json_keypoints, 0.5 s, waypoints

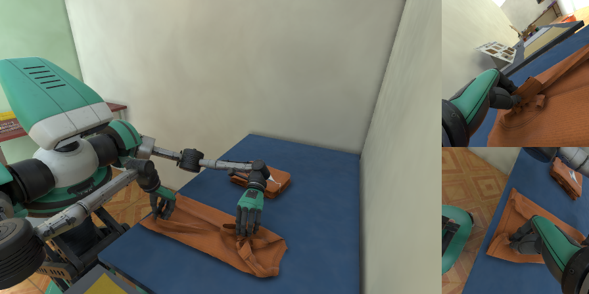R 379 108 33, -6 -29 -96, 21 93 -30, 0, tips 15 41 125, 22 52 126, 5 51 125, -12 47 121, -28 49 109. L 673 168 52, 7 -45 -89, -12 88 -45, 0, tips 14 -40 125, 21 -51 126, 4 -47 126, -12 -47 122, -28 -49 109. Base. Camera 883 -334 585, -45 79 -41, 87 49 1
{"right": {"points": [385.7, 142.6, 148.1, 376.6, 98.5, 36.4, 380.8, 117.2, 30.5], "thumb": [14.7, 41.2, 125.4], "index": [21.5, 51.6, 126.1], "middle": [4.9, 50.9, 125.5], "ring": [-12.1, 46.6, 121.2], "little": [-27.9, 49.2, 109.3]}, "left": {"points": [664.7, 221.8, 159.0, 671.7, 177.1, 47.4, 674.1, 159.4, 56.4], "thumb": [14.1, -39.7, 124.6], "index": [21.4, -50.5, 125.7], "middle": [4.4, -46.9, 125.5], "ring": [-12.4, -47.0, 121.8], "little": [-27.9, -48.7, 109.1]}, "base": [0.0, 0.0, 0.000]}

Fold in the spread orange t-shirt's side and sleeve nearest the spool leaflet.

{"right": {"points": [385.8, 143.9, 145.1, 376.2, 99.0, 33.8, 380.3, 117.6, 27.8], "thumb": [21.7, 89.5, 95.0], "index": [18.0, 23.4, 111.5], "middle": [4.9, 37.5, 118.0], "ring": [-12.1, 46.4, 121.1], "little": [-27.8, 49.5, 109.2]}, "left": {"points": [664.8, 223.8, 151.8, 672.0, 177.3, 40.9, 674.3, 159.7, 50.3], "thumb": [22.2, -84.8, 95.4], "index": [17.9, -22.7, 110.8], "middle": [5.1, -34.7, 118.2], "ring": [-12.4, -47.2, 121.8], "little": [-27.9, -49.5, 109.1]}, "base": [0.0, 0.1, 0.000]}
